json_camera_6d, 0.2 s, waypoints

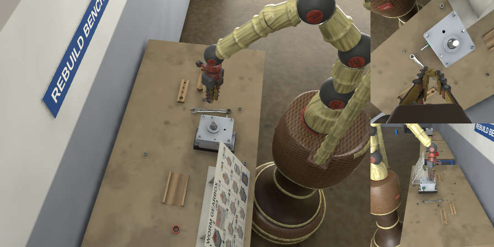R 119 -120 1544, 2 52 85, -69 62 -36, 20. Base. Camera 1465, -4 -53 -85
{"arm": {"position": [0.119, -0.120, 1.544], "rotation": [0.720, 0.583, -0.377, -0.694, 0.623, -0.362], "gripper": 0.020}, "base": [0.000, 0.000, 0.000]}

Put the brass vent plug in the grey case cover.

{"arm": {"position": [0.146, -0.079, 1.502], "rotation": [0.846, 0.434, -0.310, -0.532, 0.729, -0.431], "gripper": 0.000}, "base": [0.000, 0.000, 0.000]}
